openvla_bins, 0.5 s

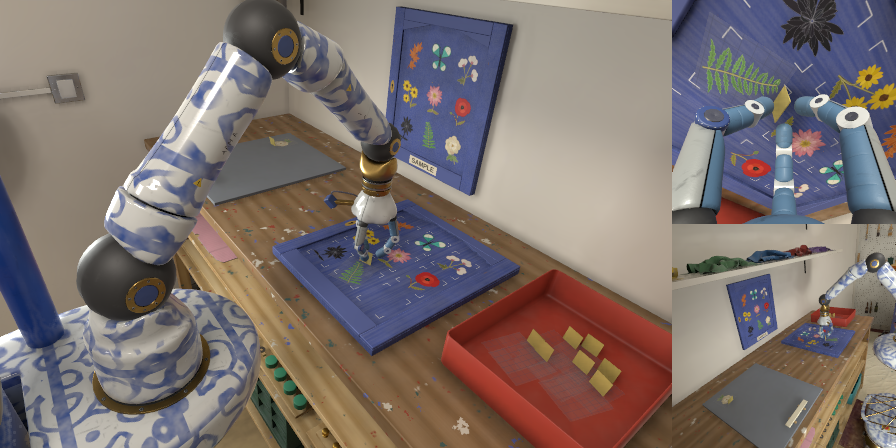R 74 58 944, -4 84 54, 59 -42 69, 24, tips 0 -20 147, 17 10 147, -17 10 147. Base. Camera 593, 3 -85 -53

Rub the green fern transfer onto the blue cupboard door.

127 134 131 128 129 129 40 128 130 128 126 127 128 129 127 128 128 128 128
